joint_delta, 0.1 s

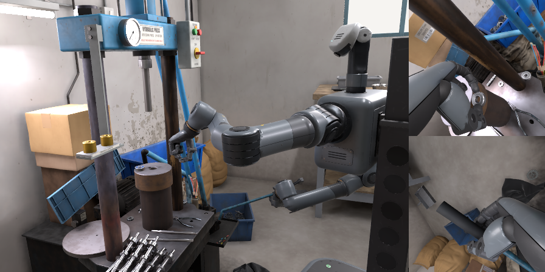R joints -5 10 -53 89 -51 -90 -90, 431 -154 513, 79 -61 1, -12 -16 -98, 18, tips 17 30 123, 25 64 124, 6 64 124, -14 64 121. L joints 28 86 -29 125 53 -70 51, 564 332 775, 1 13 -99, -100 -5 -1, 11, tips 17 -27 108, 26 -64 109, 6 -45 63, -14 -43 57. Torso joints 407. Base. Camera -315 1150 1168, 66 -71 -24, -74 -67 -4

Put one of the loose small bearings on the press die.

R500500500500500500500501t500500500i500501501m500500500r500500500 L488528527430567567383489t501495498i499507497m500500500r500500500 B500500500
